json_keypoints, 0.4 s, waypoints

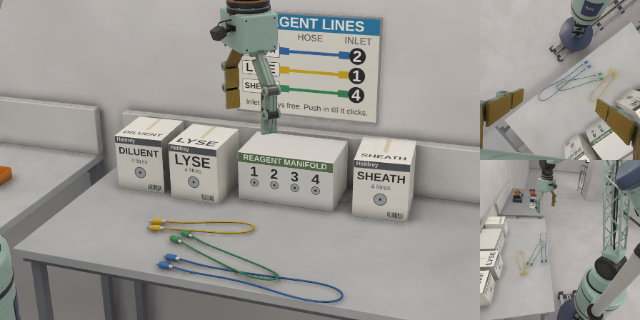R 670 -142 1313, -1 -1 -100, 0 100 -1, 176. Base. Camera 6 -1628 1909, 36 85 -39, 91 -40 -2
{"arm": {"points": [671.2, -140.3, 1432.6, 670.3, -239.6, 1313.6, 670.1, -43.7, 1311.5]}, "base": [0.0, 0.0, 0.000]}

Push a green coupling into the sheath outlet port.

{"arm": {"points": [669.2, -141.5, 1433.2, 669.2, -239.5, 1313.2, 669.2, -43.6, 1313.2]}, "base": [19.4, -18.1, 0.067]}
